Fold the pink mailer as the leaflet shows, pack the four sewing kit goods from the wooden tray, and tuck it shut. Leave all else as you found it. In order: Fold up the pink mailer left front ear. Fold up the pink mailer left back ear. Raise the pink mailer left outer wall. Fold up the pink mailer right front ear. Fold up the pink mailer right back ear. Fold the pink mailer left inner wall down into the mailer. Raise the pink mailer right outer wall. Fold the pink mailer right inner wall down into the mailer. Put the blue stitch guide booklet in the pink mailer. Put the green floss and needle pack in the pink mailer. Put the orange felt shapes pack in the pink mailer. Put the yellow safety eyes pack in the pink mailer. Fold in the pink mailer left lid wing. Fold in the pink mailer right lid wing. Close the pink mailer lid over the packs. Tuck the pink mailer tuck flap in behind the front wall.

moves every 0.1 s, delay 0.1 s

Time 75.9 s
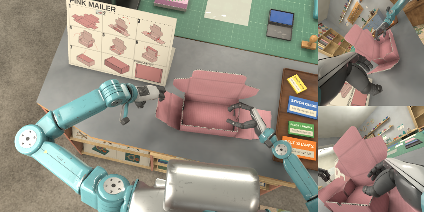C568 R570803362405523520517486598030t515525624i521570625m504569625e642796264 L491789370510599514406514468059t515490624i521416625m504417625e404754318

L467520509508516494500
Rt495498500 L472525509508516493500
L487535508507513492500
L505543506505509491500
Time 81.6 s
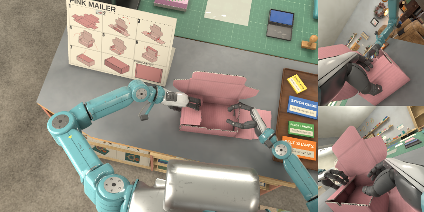C568 R570803362405523520517487598031t515524624i521570625m504569625e642796264 L530803369542590505410542509059t515490624i521416626m504417625e425769337

L504504501501500515500i500501499
L502502501500500508500
hold
Rt493498500
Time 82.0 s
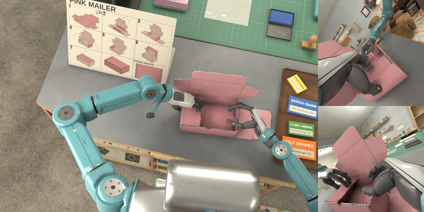C568 R570803362405523520517487598031t515524624i521570625m504570626e642796264 L530804369527596506404526509059t515490624i521417625m504417625e429763342

Rm499499499
hold
hold
R498508499 L501502501
Rm498500500 Lm501500501
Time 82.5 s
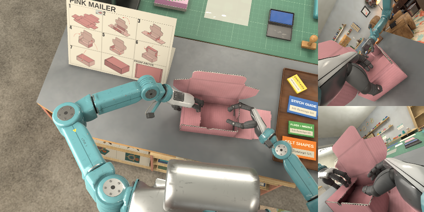C568 R570803362405523520517487598030t515524625i521570625m504569625e642796264 L530804369527596506404526509059t515490624i521417625m504416625e429763342

Rt494498499 L500502501
hold
hold
Lm500501500
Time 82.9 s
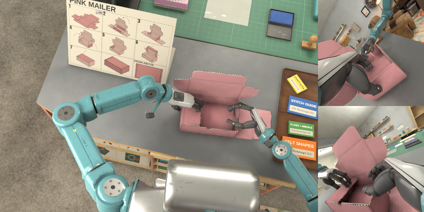C568 R570803362405523520517487598030t515525624i521570625m504569625e642796264 L530804369527596506404526509059t515490624i521417625m505416626e429763342

L501501500500500502500t500497500i500504500m500504499
L501504500501500508500t500491500i500509500m500509499
L502507500502500515500t500488500i500512500m500512499
L502507501502500518500t500489500i500510500m500512500
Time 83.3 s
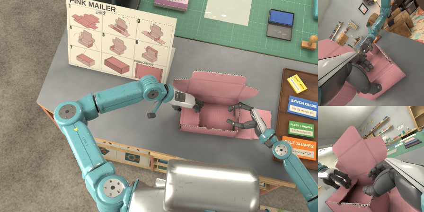C568 R570803362405523520517487598030t515525624i521570625m504570625e642796264 L530806368516598507402516509047t515485625i521424625m504423625e432761345

Rt495497500 L501507501501500517500t500495499i499501500m500499500e520485513
Rm499499501 L500509502501500515500
L499509502501500513500t501492499i500502500m500501500
Rt495497500 L499509501501500509500t500494500i500505500m500504500
